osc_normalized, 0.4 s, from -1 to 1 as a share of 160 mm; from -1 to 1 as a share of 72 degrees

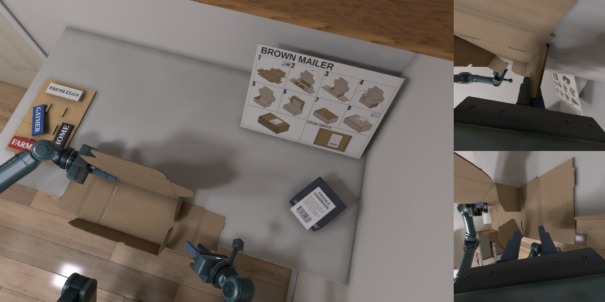R 473 -279 852, 27 73 -63, 17 -68 -71, 37. L 580 40 859, 5 -94 -33, 100 6 -2, 3. Base. Camera 452 -384 1792, 33 12 -93, 36 -93 0

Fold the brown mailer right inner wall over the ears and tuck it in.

[-0.137, -0.487, -0.148, 0.070, 0.040, -0.097, -0.72, 0.000, 0.000, 0.000, 0.000, 0.000, 0.000, 1.00, 0.000, 0.000, 0.000]
